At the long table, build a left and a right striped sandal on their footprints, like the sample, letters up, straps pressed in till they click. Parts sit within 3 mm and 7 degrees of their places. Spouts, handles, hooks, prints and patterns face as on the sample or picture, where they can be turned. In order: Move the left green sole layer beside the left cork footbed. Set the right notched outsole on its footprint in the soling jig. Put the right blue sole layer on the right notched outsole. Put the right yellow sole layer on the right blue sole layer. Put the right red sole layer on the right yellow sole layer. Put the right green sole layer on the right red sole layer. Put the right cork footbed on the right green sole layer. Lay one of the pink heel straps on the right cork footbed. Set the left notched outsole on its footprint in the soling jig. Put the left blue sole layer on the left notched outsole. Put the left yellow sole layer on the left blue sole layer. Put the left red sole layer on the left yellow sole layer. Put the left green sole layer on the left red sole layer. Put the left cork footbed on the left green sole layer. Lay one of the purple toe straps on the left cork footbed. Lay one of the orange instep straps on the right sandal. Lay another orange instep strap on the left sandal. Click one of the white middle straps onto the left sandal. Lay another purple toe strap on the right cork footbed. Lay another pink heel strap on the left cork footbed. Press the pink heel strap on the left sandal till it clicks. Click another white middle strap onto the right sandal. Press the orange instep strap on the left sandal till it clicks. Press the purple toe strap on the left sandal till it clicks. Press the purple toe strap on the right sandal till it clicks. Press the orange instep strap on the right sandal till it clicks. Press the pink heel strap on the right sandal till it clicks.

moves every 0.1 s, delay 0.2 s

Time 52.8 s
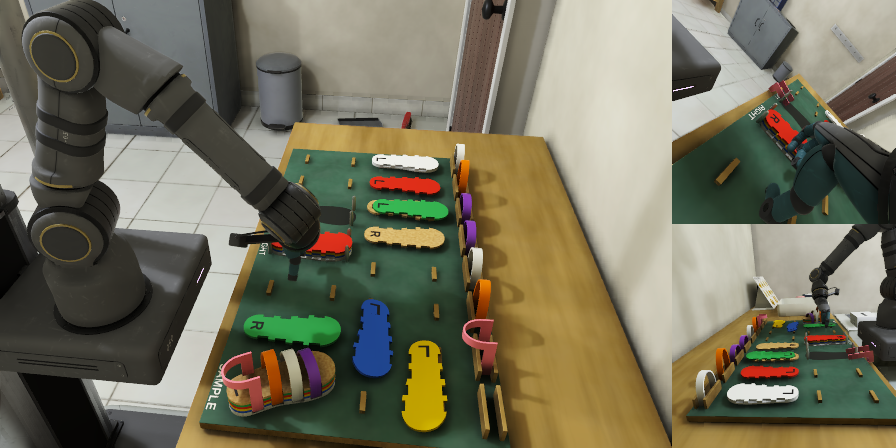C538 R485650410499600501509499600031t513509591i513569591m505537562e427555399

R495501441499500499500
R496502452e513505494
R497502465
R498502478
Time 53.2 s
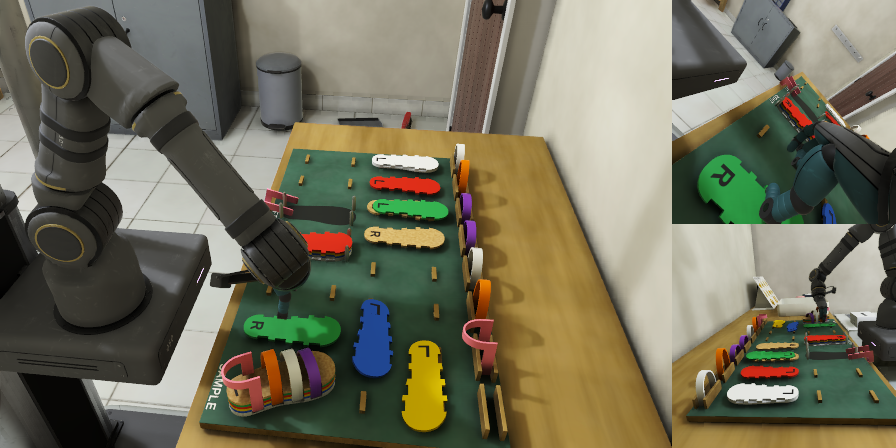C538 R483650393500600501509499600031t513509591i513569591m505537562e430556397

hold
R499501495
hold
R500500499
